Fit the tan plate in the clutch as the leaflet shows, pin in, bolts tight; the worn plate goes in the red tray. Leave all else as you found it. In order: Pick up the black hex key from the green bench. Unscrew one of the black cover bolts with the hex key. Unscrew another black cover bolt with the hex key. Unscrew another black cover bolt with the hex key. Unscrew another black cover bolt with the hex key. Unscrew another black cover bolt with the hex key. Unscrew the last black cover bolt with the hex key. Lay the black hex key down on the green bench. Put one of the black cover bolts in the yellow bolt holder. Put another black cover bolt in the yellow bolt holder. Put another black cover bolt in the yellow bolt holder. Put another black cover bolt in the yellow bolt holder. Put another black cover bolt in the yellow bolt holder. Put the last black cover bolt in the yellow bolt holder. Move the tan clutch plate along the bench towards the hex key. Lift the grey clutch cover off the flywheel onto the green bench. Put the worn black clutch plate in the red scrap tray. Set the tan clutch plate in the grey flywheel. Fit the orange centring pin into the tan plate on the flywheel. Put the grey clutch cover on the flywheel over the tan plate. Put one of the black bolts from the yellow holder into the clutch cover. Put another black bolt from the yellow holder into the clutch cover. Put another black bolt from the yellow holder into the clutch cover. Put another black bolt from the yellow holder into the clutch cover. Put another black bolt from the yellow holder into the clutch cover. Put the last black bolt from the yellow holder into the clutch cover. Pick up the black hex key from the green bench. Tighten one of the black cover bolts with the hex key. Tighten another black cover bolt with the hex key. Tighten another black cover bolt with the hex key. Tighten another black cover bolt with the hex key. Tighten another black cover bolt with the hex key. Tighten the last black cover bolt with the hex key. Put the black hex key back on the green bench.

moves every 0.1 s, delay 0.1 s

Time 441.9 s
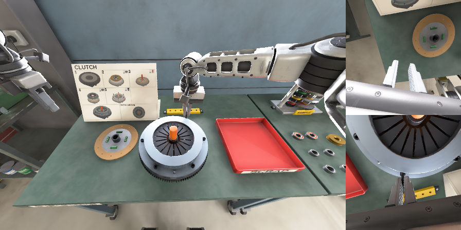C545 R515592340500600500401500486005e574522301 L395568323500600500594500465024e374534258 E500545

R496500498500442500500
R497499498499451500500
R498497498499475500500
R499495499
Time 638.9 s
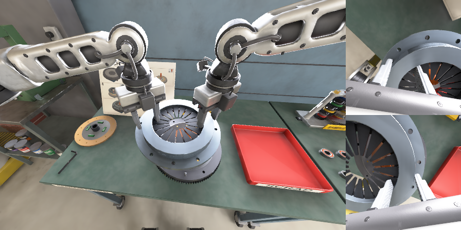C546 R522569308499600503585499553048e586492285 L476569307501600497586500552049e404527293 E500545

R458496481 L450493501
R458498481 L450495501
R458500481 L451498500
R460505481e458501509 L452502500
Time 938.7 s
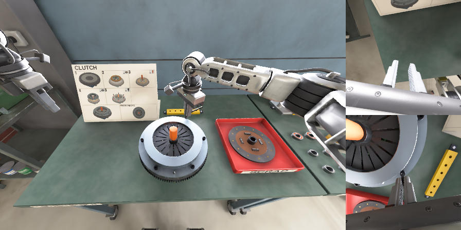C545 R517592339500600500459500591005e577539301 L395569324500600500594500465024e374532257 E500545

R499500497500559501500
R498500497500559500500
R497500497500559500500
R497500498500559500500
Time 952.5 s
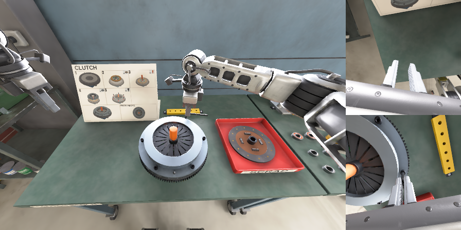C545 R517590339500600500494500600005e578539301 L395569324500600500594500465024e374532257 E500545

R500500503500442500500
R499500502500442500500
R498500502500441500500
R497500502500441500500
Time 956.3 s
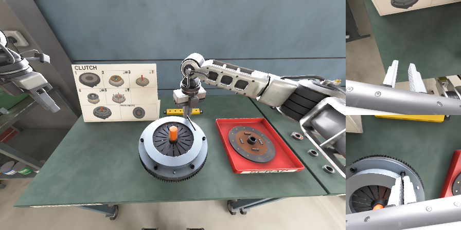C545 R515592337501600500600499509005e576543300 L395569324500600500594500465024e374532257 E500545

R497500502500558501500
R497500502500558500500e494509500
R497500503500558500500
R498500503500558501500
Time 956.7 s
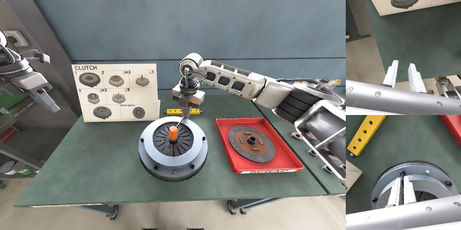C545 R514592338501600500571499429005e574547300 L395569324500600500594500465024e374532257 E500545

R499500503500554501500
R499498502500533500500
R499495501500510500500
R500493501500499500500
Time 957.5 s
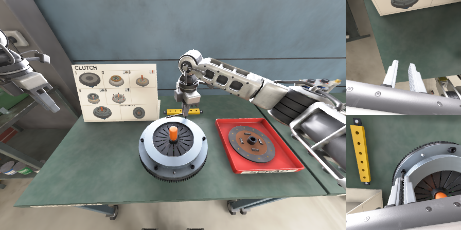C545 R514590338500600500549500413005e574546300 L395569324500600500594500465024e374532257 E500545

R503500498500442500500
R503501498500442500500
R503501499500442500500
R503500500500441500500
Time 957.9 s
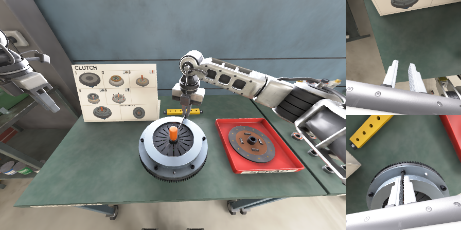C545 R515590337500600500598500482005e576544300 L395569324500600500594500465024e374532257 E500545

R503500500500441500500
R503500500500442501500
R503500501500442501500
R502500502500442500500
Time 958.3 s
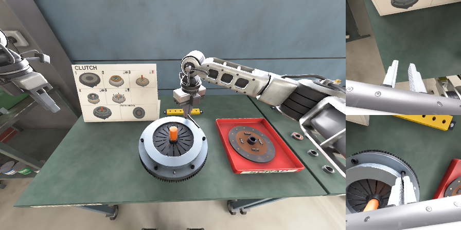C545 R516590337500600500577500564005e578542300 L395569324500600500594500465024e374532257 E500545

R501500503501442500500
R501500503501441500500
R501501503500441500500
R500501503500442500500
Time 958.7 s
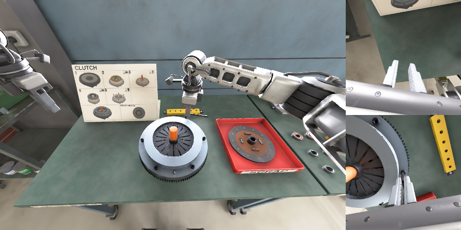C545 R517591338500600500499500600005e578540300 L395569324500600500594500465024e374532257 E500545

R498500503500442500500
R498500503500441500500
R498500502500441500500
R498500501500442500500
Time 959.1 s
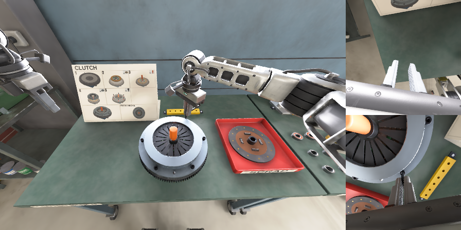C545 R516591340500600500422500562005e577539301 L395569324500600500594500465024e374532257 E500545

R497500501501442500500
R497500501501441500500
R497500500500441500500
R497500499500442500500
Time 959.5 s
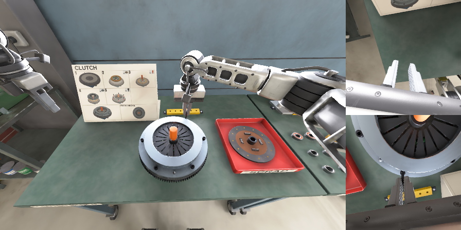C545 R515591340500600500401500490005e576538301 L395569324500600500594500465024e374532257 E500545

R498500499500451500500
R499500499500473500500
hold
hold
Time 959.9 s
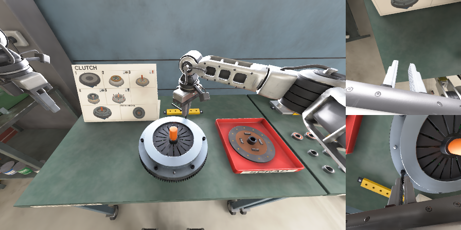C545 R514591340500600500429500430005e575537301 L395569324500600500594500465024e374532257 E500545

hold
R500502500500501500500
R500503501500503500500
R500503501500505500500
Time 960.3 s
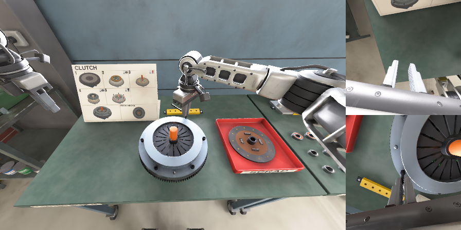C545 R514592340500600500427500431005e575538301 L395569324500600500594500465024e374532257 E500545

R500503501501507500500
R501502501501523500500
R502501501500544500500
R503501501500555500500
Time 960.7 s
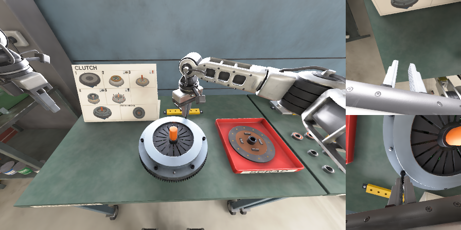C545 R515592340500600500408500462005e575538301 L395569324500600500594500465024e374532257 E500545

R503501500500558500500
R503501500500558500500
R503501499500558500500
R502501498500558500500
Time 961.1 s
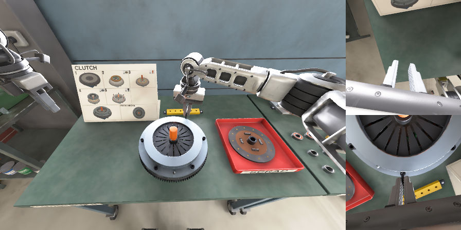C545 R516592340500600500412500547005e576539301 L395569324500600500594500465024e374532257 E500545

R502500498500558500500
R501500497500558501500
R501500497500558501500
R500500497499558500500
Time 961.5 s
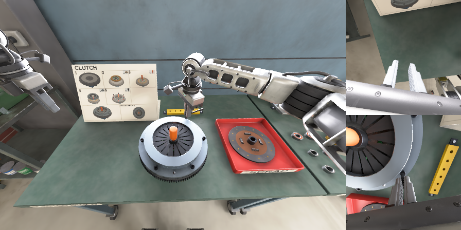C545 R517592339500600500479500598005e578541300 L395569324500600500594500465024e374532257 E500545

R499500497499558500500
R498500497500558500500
R498500497500558500500
R497500498500558500500
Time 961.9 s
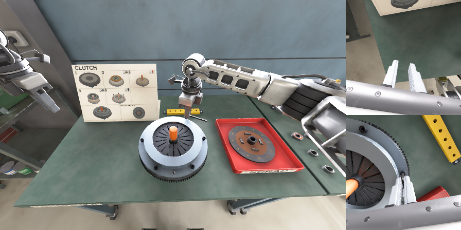C545 R517592338500600500562500578005e577542300 L395569324500600500594500465024e374532257 E500545

R497500499500558501500
R496500499500558501500
R496500500500558500500
R496500501500558500500
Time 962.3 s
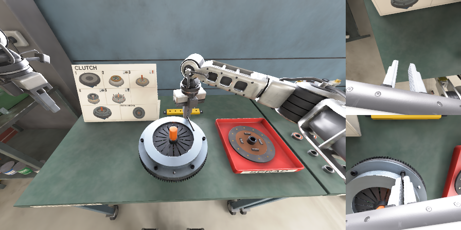C545 R515593337500600500600500502005e576544300 L395569324500600500594500465024e374532257 E500545

R496500502500558501500
R497500502500558501500
R497500503500558500500
R498500503500558500500e495510499
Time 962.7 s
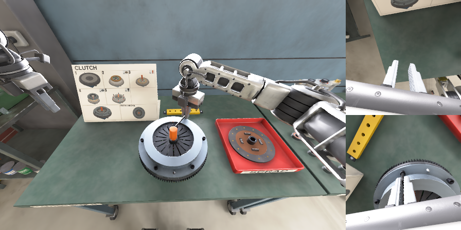C545 R514593338500600499566500425005e575546300 L395569324500600500594500465024e374532257 E500545

R498500504501556500500
R499498503501537500500
R500496502
R500494501500501501500
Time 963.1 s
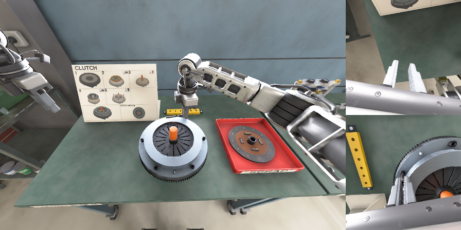C545 R514592338500600500517500401005e573549300 L395569324500600500594500465024e374532257 E500545

R500494500500492501500
R500497499500471500500
R501499498501452500500
R502500497501444500500
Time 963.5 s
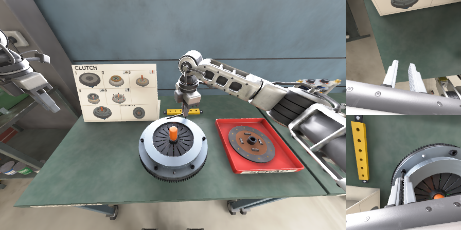C545 R514591338500600500554500416005e574547300 L395569324500600500594500465024e374532257 E500545

R502500497500442500500
R503501498500441500500
R503501499500442500500
R503500499500442500500
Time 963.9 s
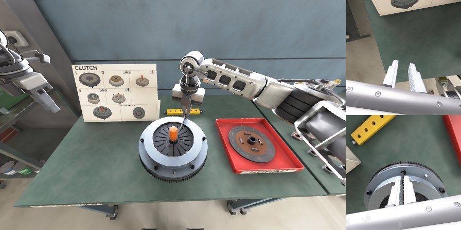C545 R515591337500600500597500477005e576545300 L395569324500600500594500465024e374532257 E500545

R503500500500442500500
R503500501500441500500
R503500502500441500500
R502500502501442500500
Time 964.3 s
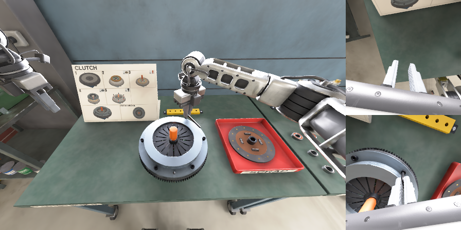C545 R516591337500600499572500569005e577543300 L395569324500600500594500465024e374532257 E500545

R502500502501442500500
R501500503500442500500
R501500503500442500500
R500501503500441500500
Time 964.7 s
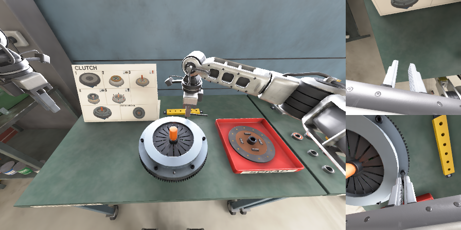C545 R517591339500600500493500600005e578541300 L395569324500600500594500465024e374532257 E500545

R499501503500441500500
R498500503500441500500
R498500502500442500500
R498500501500442500500
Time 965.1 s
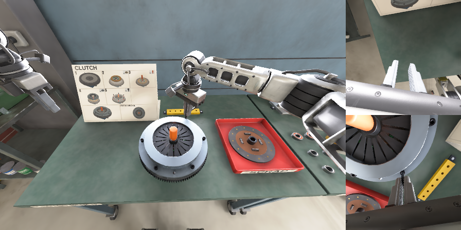C545 R516591340500600500418500557005e577539301 L395569324500600500594500465024e374532257 E500545

R497500501500441500500
R497500501500441500500
R497500500501442500500
R497500500501442500500
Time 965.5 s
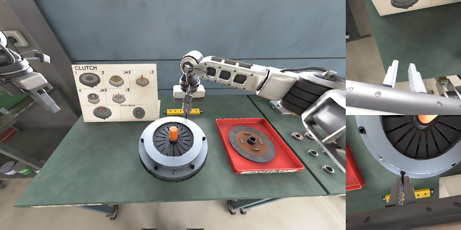C545 R515591340500600500404500473005e576538301 L395569324500600500594500465024e374532257 E500545

R498500499500447500500
R498500499500468500500
hold
R500500500
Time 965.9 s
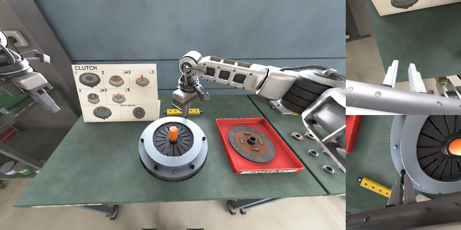C545 R514591340500600500429500430005e575538301 L395569324500600500594500465024e374532257 E500545

R501500500500500500500
hold
R500501500
R500502500500502500500
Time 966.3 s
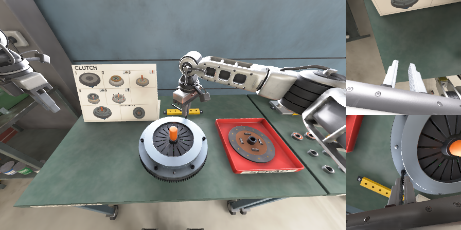C545 R514591340500600500429500430005e575538301 L395569324500600500594500465024e374532257 E500545

R500503500499504500500
R500503500499505500500
R501503500500510500500
R502501501500530500500
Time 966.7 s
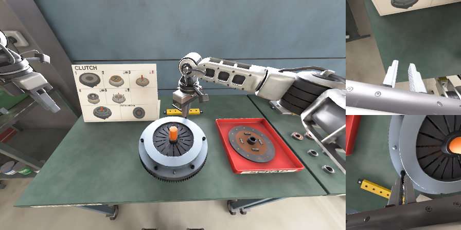C545 R514593340500600500424500435005e575538301 L395569324500600500594500465024e374532257 E500545

R503501501500549500500
R503501501500556500500
R503501500500557500500
R503500499500558500500
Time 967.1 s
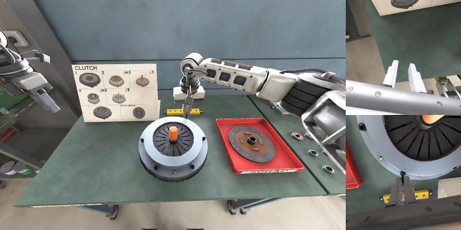C545 R516593340500600500400500500005e576539301 L395569324500600500594500465024e374532257 E500545

R503500499500558500500
R502500498499558500500
R502500498499558500500
R501500497500558500500
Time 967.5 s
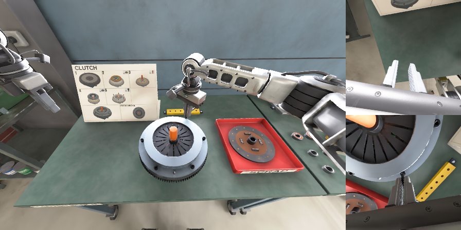C545 R517593339500600500445500583005e577541300 L395569324500600500594500465024e374532257 E500545

R500500497500558500500
R500500497500558500500
R499500497500558500500
R498500497500558500500
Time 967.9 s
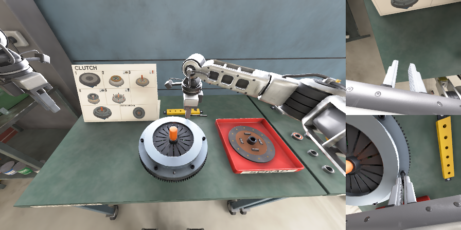C545 R517593338500600500529500596005e578542300 L395569324500600500594500465024e374532257 E500545

R498500498500558501500
R497500498500558501500
R497500499500558500500
R496500500500558500500
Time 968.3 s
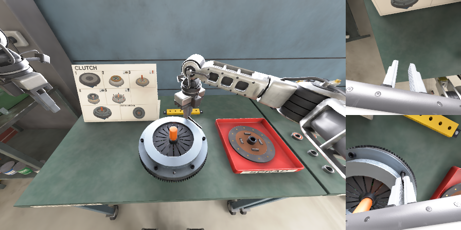C545 R516593337500600500592500539005e577544300 L395569324500600500594500465024e374532257 E500545

R496500501500558501500
R497500501500558501500e495509500
R497500502500558500500
R497500503500558500500
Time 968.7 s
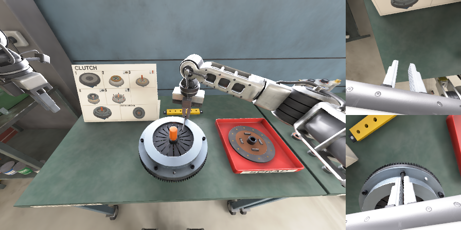C545 R515593337500600500589500454005e575547300 L395569324500600500594500465024e374532257 E500545

R498500503500558500500
R498500504500558500500
R499500503500552500500
R500498502501530500500
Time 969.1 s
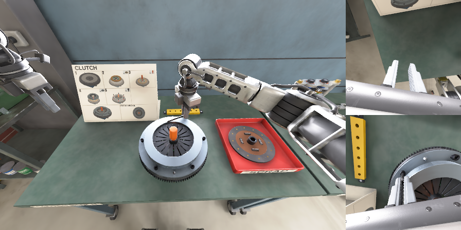C545 R514593338500600499525499403005e573549300 L395569324500600500594500465024e374532257 E500545

R500495501501508500500
R500493501501499500500
R500495500500487500500
R501498498500464500500
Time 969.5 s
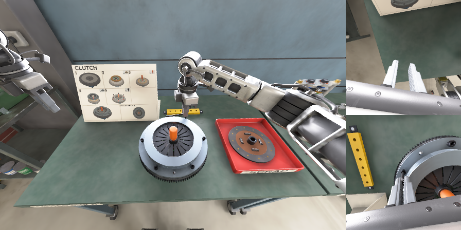C545 R514591338500600500525500403005e573548300 L395569324500600500594500465024e374532257 E500545

R501500497500448500500
R502501497500443500500
R502500498500442500500
R503500499500442500500
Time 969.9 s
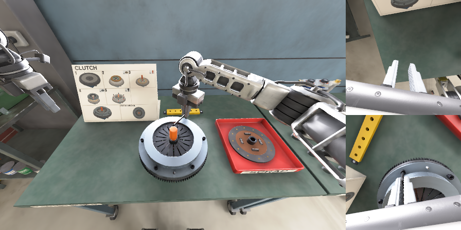C545 R515591337500600500583500444005e575547300 L395569324500600500594500465024e374532257 E500545

R503500499500442500500
R503501499500442500500
R503500500500441500500
R503500501500441500500
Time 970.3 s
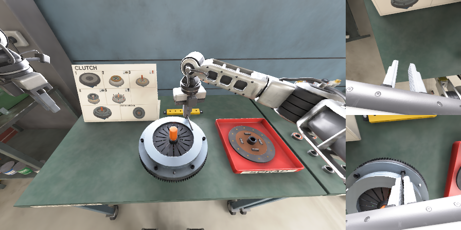C545 R516591337500600500596500528005e577544300 L395569324500600500594500465024e374532257 E500545

R502500502500442500500
R502500502500442500500
R502500503500442500500
R501500503500442501500
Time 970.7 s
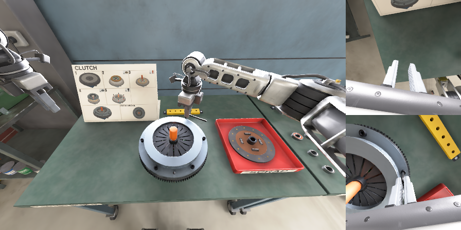C545 R517591338500600500529500596005e578542300 L395569324500600500594500465024e374532257 E500545

R500501503500441500500
R500501503500441500500
R499500503500442500500
R498500502500442500500
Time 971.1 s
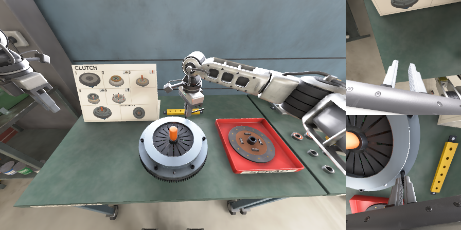C545 R517591339500600500454500589005e577541300 L395569324500600500594500465024e374532257 E500545

R498500502500441500500
R498500502500441500500
R497500501500442500500
R497500500501442500500
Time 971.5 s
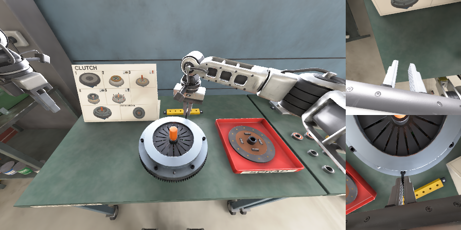C545 R516591340500600499400500510005e576539301 L395569324500600500594500465024e374532257 E500545

R497500500501441500500
R497500499500441500500
R497500499500453500500
R499500499500476500500
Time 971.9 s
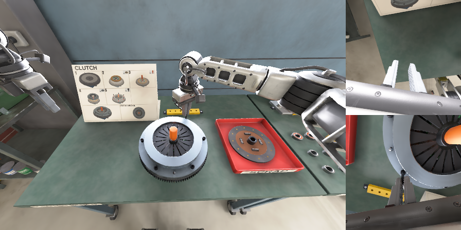C545 R515592340500600500421500439005e575538301 L395569324500600500594500465024e374532257 E500545

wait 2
R500500500500500500500
hold
R500501500500501500500
R500503501500503500500
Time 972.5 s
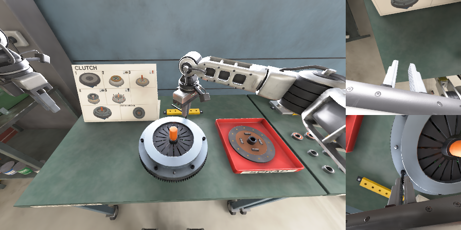C545 R514592340500600500429500430005e575538301 L395569324500600500594500465024e374532257 E500545

R500503501500504500500
R500503501500505500500
R501503501500515500500
R502501501500535500500
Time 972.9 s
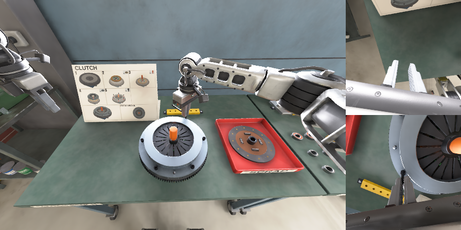C545 R514593340500600500425500433005e575538301 L395569324500600500594500465024e374532257 E500545

R503501501500550500500
R503501501500555500500
R503501500500555500500
R503501499500555500500
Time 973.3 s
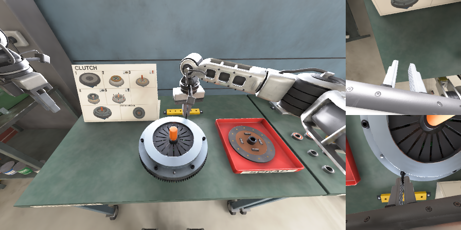C545 R515593340500600500400500493005e576539301 L395569324500600500594500465024e374532257 E500545

R503501499500556500500
R502501498500556500500
R501500498500556500500
R501500498500556500500
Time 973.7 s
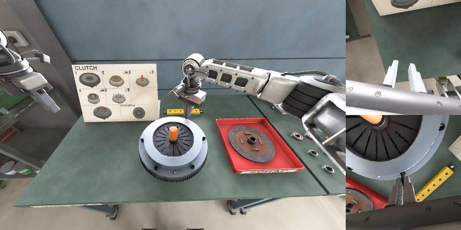C545 R517593340500600500436500577005e577541300 L395569324500600500594500465024e374532257 E500545

R500500497500556500500
R500500497500556500500
R499500497500555500500
R498500498500555501500e499509499
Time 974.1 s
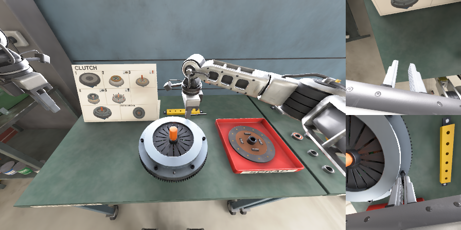C545 R517593338500600500505500600005e578542300 L395569324500600500594500465024e374532257 E500545

R498500498500556501500
R497500498500556500500
R497500499500556500500
R497500500500556501500
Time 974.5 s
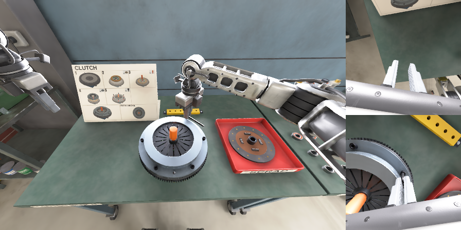C545 R516593337500600500578500563005e577545300 L395569324500600500594500465024e374532257 E500545

R497500500500556501500
R496500501500556500500
R497499501500544500500
R498497501500521500500
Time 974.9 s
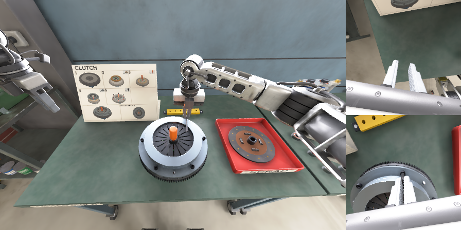C545 R515593337500600500599500484005e576547300 L395569324500600500594500465024e374532257 E500545

R499494501
R500493501501498500500
R501496501501481500500
R503499500500459500500
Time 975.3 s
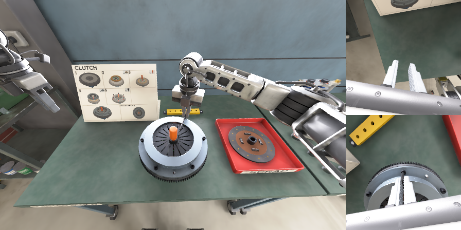C545 R515591337500600500595500470005e576546300 L395569324500600500594500465024e374532257 E500545

R503500499500447500500
R503501499500444500500
R503501501500444500500
R503500502500444500500
